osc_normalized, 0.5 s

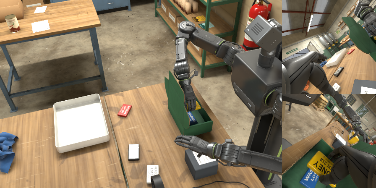R 364 -99 906, 1 0 -100, 0 100 0, 51, tips 13 8 105, 18 71 106, 3 71 105, -11 71 102, -23 67 92. L 500 188 954, 35 -47 -81, -57 58 -58, 81, tips 13 20 98, 17 -98 100, 4 -99 100, -11 -100 97, -23 -94 81. Base. Camera 842 893 1915, -17 -75 -64, -96 27 -6

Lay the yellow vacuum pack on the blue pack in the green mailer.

[0.001, -0.003, -0.329, 0.000, 0.000, 0.000, 0.10, 0.000, 0.000, 0.000, 0.000, 0.000, 0.000, 0.000, 0.000, 0.000, 0.000, 0.000, 0.000, 0.000, 0.000, 0.000, 0.000, 0.000, 0.000, 0.000, 0.000, 0.000, -1.00, 0.000, 0.000, 0.000, 0.000, 0.000, 0.000, 0.000, 0.000, 0.000, 0.000, 0.000, 0.000, 0.000, 0.000, 0.000, 0.000, 0.000, 0.000]
